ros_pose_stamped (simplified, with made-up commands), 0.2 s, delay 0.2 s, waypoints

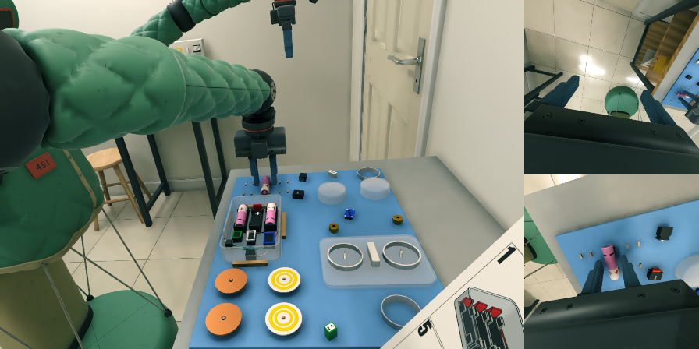R 679 -40 31, 0 0 -100, 100 -3 0, 30. L 763 339 258, 0 0 -100, 0 -100 0, 110. Base. Camera 737 -693 402, -9 87 -48, 99 4 -11
right_pose: {position: {x: 0.6789, y: -0.0402, z: 0.0312}, orientation: {x: -0.718, y: -0.696, z: -0.001, w: 0.001}}
right_gripper: {position: 0.0305}
left_pose: {position: {x: 0.7628, y: 0.3394, z: 0.2580}, orientation: {x: 1.000, y: 0.000, z: -0.001, w: 0.001}}
left_gripper: {position: 0.1100}
base: {forward: 0.0000, left: 0.0000, turn_left: 0.000}

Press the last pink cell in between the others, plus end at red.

right_pose: {position: {x: 0.6786, y: -0.0410, z: 0.0258}, orientation: {x: -0.717, y: -0.697, z: 0.000, w: 0.001}}
right_gripper: {position: 0.0005}
left_pose: {position: {x: 0.7628, y: 0.3401, z: 0.2578}, orientation: {x: 1.000, y: 0.000, z: 0.000, w: 0.000}}
base: {forward: -0.0003, left: 0.0007, turn_left: 0.000}
